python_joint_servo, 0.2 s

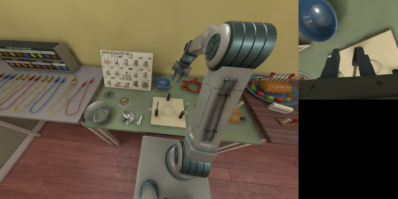R joints 2 23 1 100 12 60 17, 547 34 157, -4 19 -98, -41 -90 -16, 29. Torso joints 450. Base. Camera -4 159 651, 58 7 -81, 12 -99 0
arm.servo_j([0.036, 0.400, 0.024, 1.748, 0.211, 1.051, 0.293])
arm.gripper.move(0.029)
torso.move(0.450)
base.move(0.000, 0.000, 0.000)

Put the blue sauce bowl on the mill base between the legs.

arm.servo_j([0.041, 0.472, 0.058, 1.672, 0.189, 1.017, 0.165])
